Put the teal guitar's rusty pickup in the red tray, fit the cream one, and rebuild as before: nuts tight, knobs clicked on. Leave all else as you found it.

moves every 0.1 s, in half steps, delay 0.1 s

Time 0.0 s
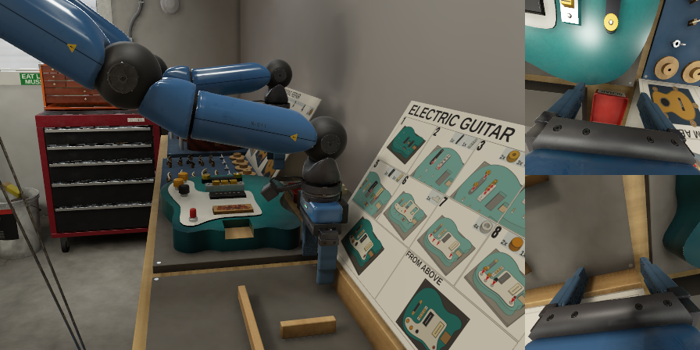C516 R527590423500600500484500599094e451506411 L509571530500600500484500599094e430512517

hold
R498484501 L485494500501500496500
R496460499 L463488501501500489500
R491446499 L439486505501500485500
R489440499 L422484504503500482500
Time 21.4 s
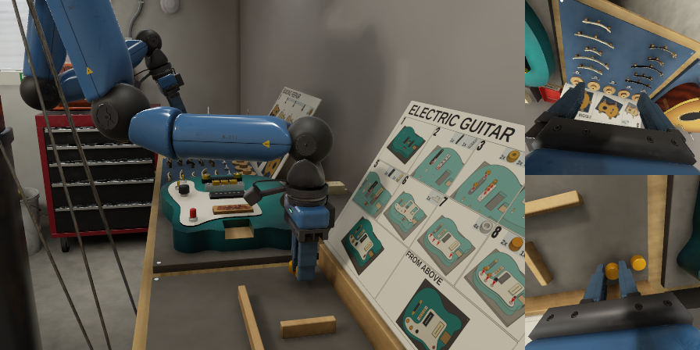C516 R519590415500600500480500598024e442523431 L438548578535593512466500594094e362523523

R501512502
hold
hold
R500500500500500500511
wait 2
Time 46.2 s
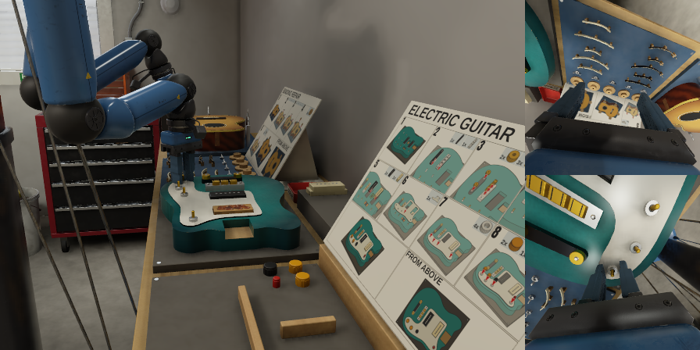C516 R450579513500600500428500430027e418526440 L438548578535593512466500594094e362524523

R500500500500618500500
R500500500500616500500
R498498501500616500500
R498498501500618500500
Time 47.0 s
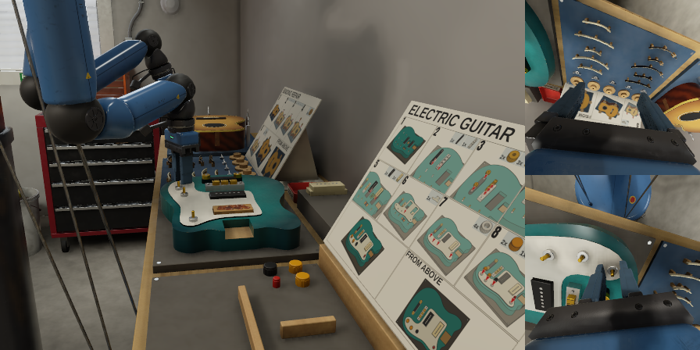C516 R450579513500600500448500585027e418526440 L438548578535593512466500594094e362524523

R500500500500618500500
R500500500500616500500
R500500500500616500500
R500498500500610500481
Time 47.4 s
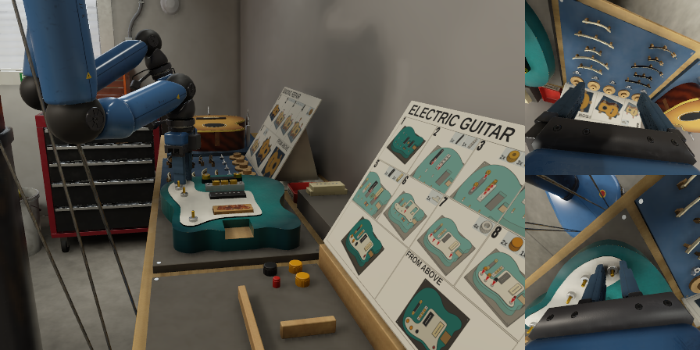C516 R450579513500600500534500594027e418526441 L438548578535593512466500594094e361523523

R500498500500568500500
R500500500500522500500
hold
hold
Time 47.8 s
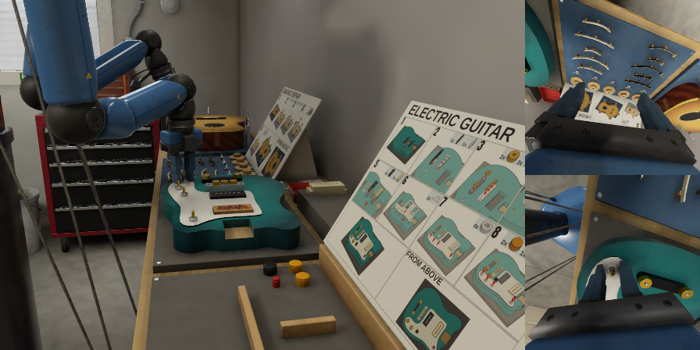C516 R450579513500600500577500564025e418526441 L438548578535593512466500594094e361523523

hold
R500500500502492499500
R500500500502450499500
R500500500500406500500
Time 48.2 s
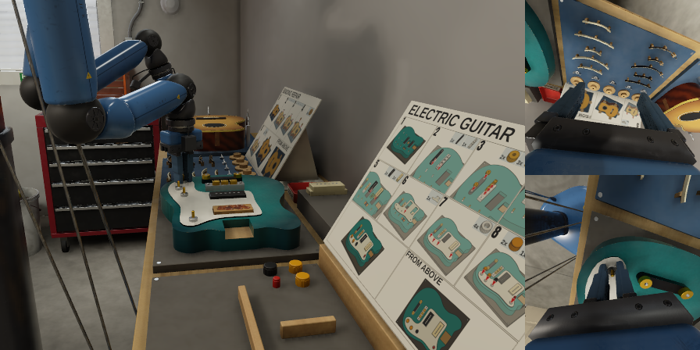C516 R450579513500600500575500566017e418526440 L438548578535593512466500594094e361523523

R500500500500388500500
R500500500500384500500
R500500500500382500500
R500500500500382500500
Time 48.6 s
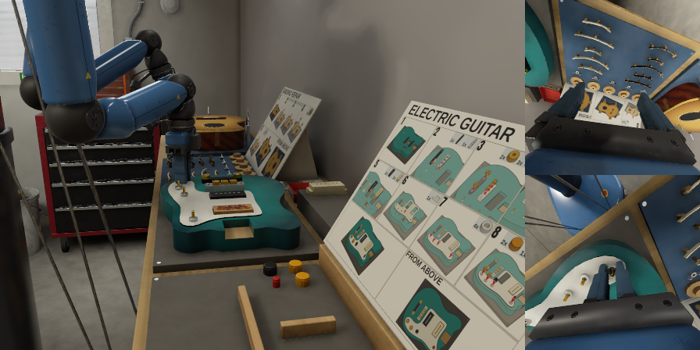C516 R450579513500600500506500600017e418526440 L438548578535593512466500594094e361523523

R500500500500382500500
R500500500500382500500
R500500500500382500500
R500500500500382500500
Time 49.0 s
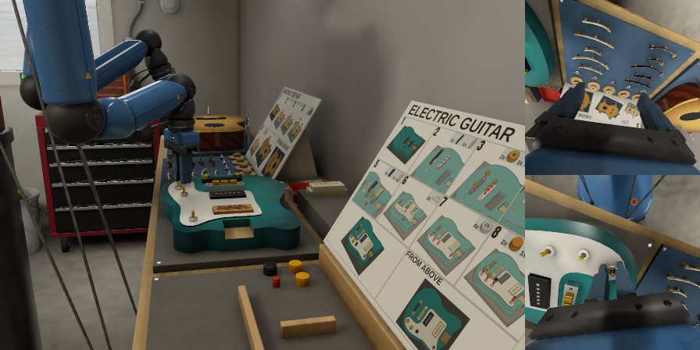C516 R450579513500600500426500567017e418526440 L438548578535593512466500594094e361523523

R500500500500382500500
R500500500500382500500
R500500500500382500500
R500500500500384500500
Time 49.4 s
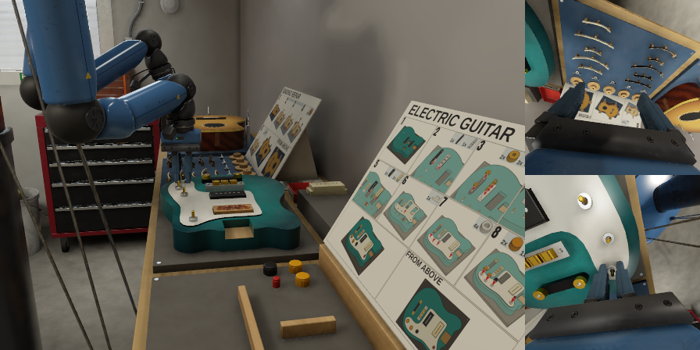C516 R450579513500600500401500483017e418526440 L438548578535593512466500594094e361523523

R500500500500384500500
R500500500500382500500
R500500500500382500500
R500500500500382500500
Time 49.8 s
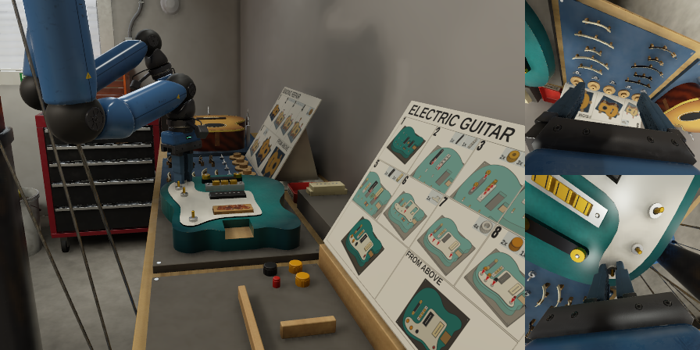C516 R450579513500600500451500413017e418526440 L438548578535593512466500594094e361523523

R500500500500382500500
R500500500500382500500
R500500500500382500500
R500500500500390500500
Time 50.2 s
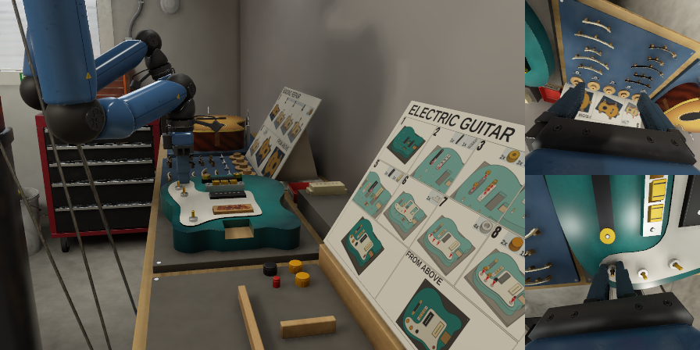C516 R450579513500600500538500408017e418526440 L438548578535593512466500594094e361523523

R500500500500434500500
R500500500500478500500
R500500500500496500500
hold
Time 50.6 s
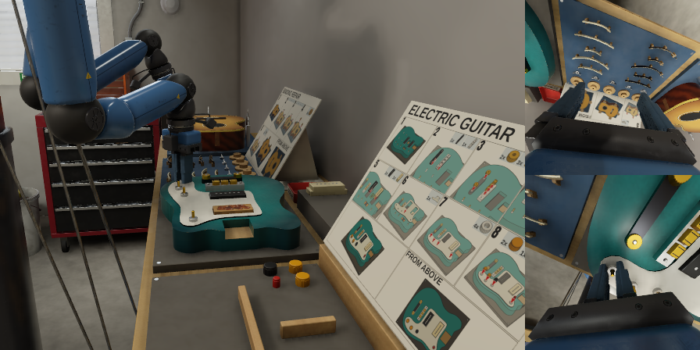C516 R450579513500600500579500439017e418526440 L438548578535593512466500594094e361524523

R500500500500500500510
hold
hold
hold
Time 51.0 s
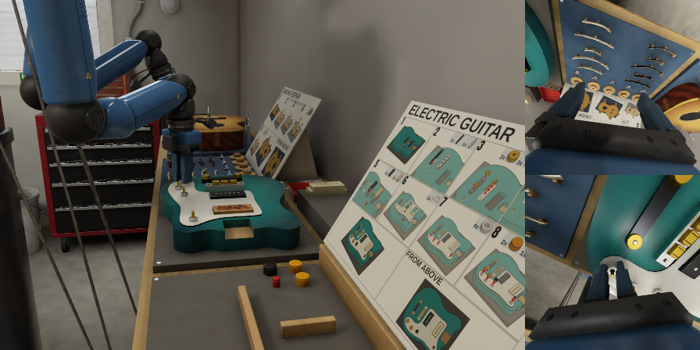C516 R450579513500600500580500439025e418526440 L438548578535593512466500594094e362524523

R500498500500508500500
R500498500500550500500
R500500500500594500500
R500500500500614500500
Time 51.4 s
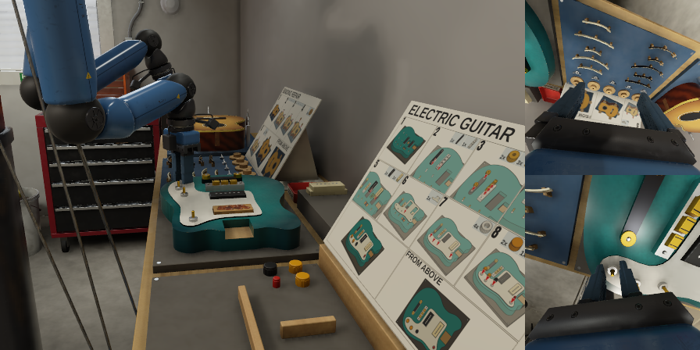C516 R450579513500600500561500421027e418526440 L438548578535593512466500594094e362524523

R500500500500618500500
R500500500500618500500
R500500500500618500500
R500500500500618500500
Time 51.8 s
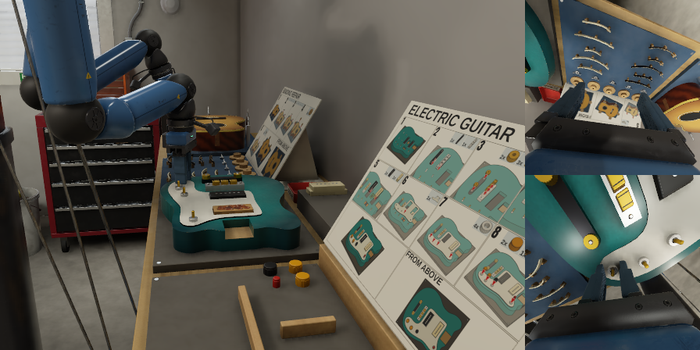C516 R450579513500600500476500403027e418526440 L438548578535593512466500594094e362524523

R500498500500618500500
R499498498500616500500
R499500498500616500500
R500500500500618500500
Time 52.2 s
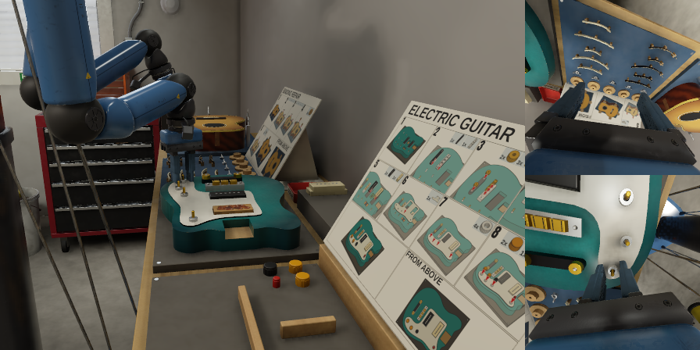C516 R450579513500600500409500458027e418526440 L438548578535593512466500594094e362523523

R500500500500618500500
R498500501500618500500
R498500501500616500500
R500500500500618500500
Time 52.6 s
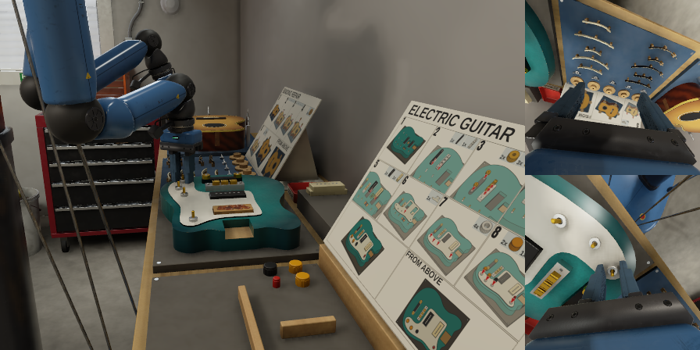C516 R450579513501600500411500545027e418526440 L438548578535593512466500594094e361524523

R500500500500618500500
R500500500500618500500
R500498500500616500500
R500498500500616500500
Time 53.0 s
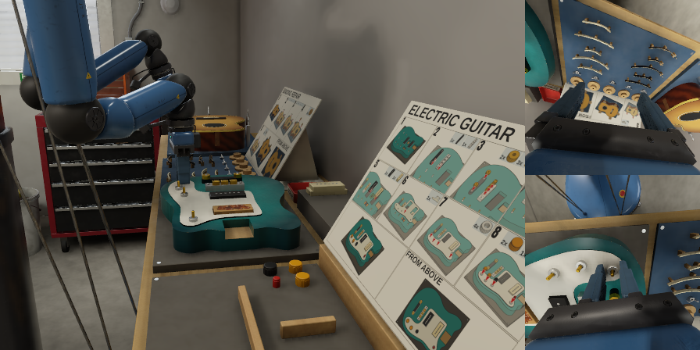C516 R450579513500600500479501598027e418526441 L438548578535593512466500594094e362524523

R500500500502618499500
R500500500502618499500
R500500500500610500481
R500500500500568500500
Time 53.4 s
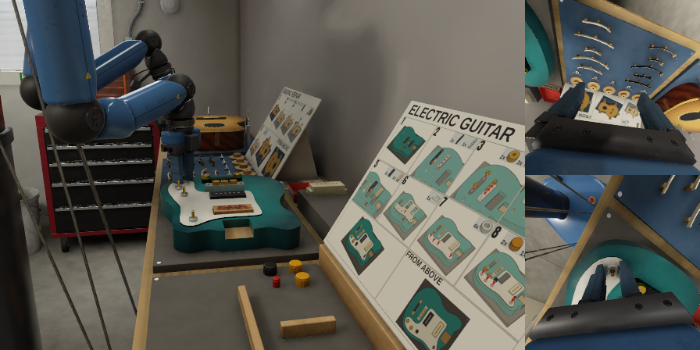C516 R450579513500600500563500578027e418526440 L438548578535593512466500594094e362524523

hold
hold
R500498500500500500500
hold
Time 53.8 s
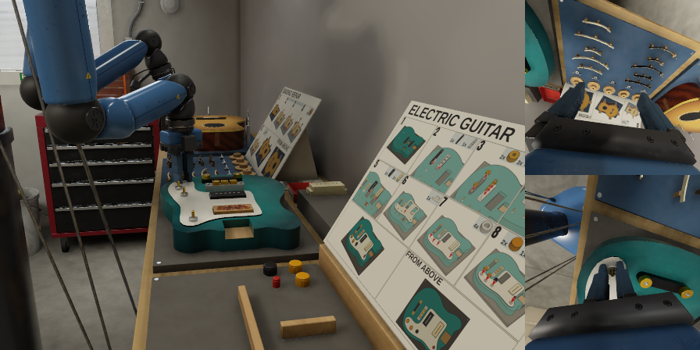C516 R450579513500600500577500564017e418526440 L438548578535593512466500594094e362524523

R500498500500492500500
R500498500500450500500
R500498500500406500500
R500498500500386500500
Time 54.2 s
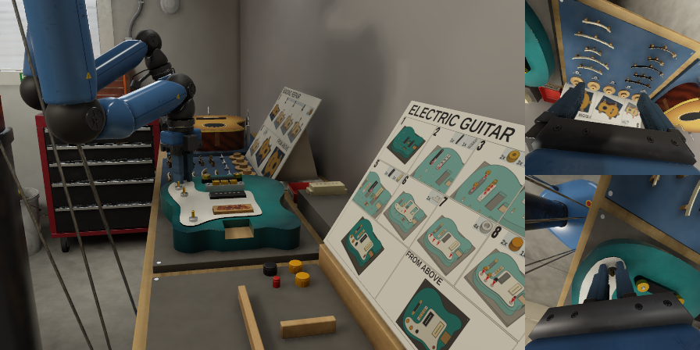C516 R450579513500600500557500582017e418526440 L438548578535593512466500594094e362524523

R500498500500384500500
R500498500500384500500
R500498500500382500500
R500498500500382500500
